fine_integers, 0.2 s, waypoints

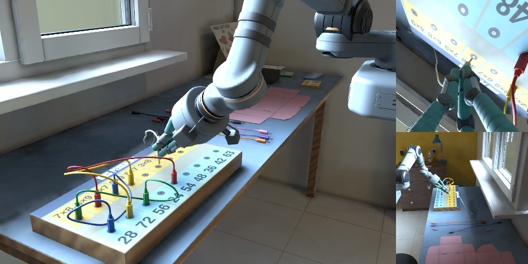R 516 365 92, 73 -24 -64, -60 22 -77, 8. Camera 58 1030 430, 45 -82 -35, -88 -48 0
51594,36543,9226,-14199,20176,-9246,773

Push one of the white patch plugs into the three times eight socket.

51716,36730,8726,-14211,20164,-9240,38
